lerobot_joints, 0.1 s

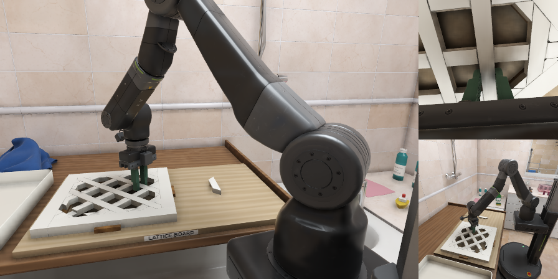R joints -36 54 80 0 47 -3, 540 268 843, 0 0 -100, 63 -77 0, 21. Torso joints 473. Base. Camera -267 312 1201, 92 -31 -26, -32 -95 1
{"j1.pos": -35.9, "j2.pos": 53.5, "j3.pos": 79.5, "j4.pos": 0.0, "j5.pos": 47.1, "j6.pos": -3.5, "grip.pos": 19, "t1.pos": 473.1, "forward.pos": 0.0, "left.pos": 0.0, "turn_left.pos": 0.0}

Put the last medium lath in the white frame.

{"j1.pos": -35.9, "j2.pos": 53.5, "j3.pos": 79.7, "j4.pos": 0.2, "j5.pos": 46.5, "j6.pos": -3.5, "grip.pos": 29, "t1.pos": 473.0, "forward.pos": 0.1, "left.pos": 0.1, "turn_left.pos": 0.0}
